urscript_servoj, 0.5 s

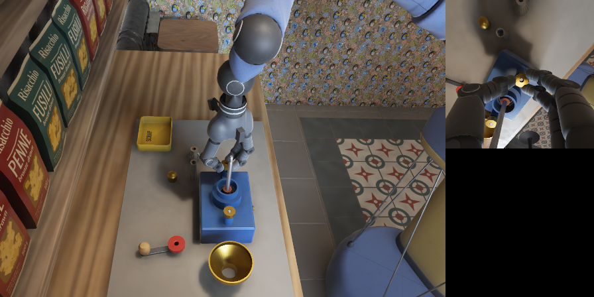R joints 120 35 -123 104 -70 19 -35, 773 -220 137, 0 0 -100, -99 -17 0, 13, tips 0 -18 174, 15 19 177, -15 14 176. Torso joints 592. Camera 1049 345 843, -29 -63 -72, -93 36 7
servoj([2.0901, 0.6129, -2.1390, 1.8149, -1.2269, 0.3349, -0.6028])
rq_move(234)
set_thumb([0.000, -0.018, 0.174])
set_index([0.015, 0.019, 0.177])
set_middle([-0.015, 0.014, 0.176])
set_torso([0.592])

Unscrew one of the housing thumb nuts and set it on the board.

servoj([2.1409, 0.5889, -2.2148, 1.8235, -1.1591, 0.3674, -1.2498])
rq_move(255)
set_thumb([0.000, 0.017, 0.154])
set_index([0.015, -0.014, 0.161])
set_middle([-0.015, -0.011, 0.163])
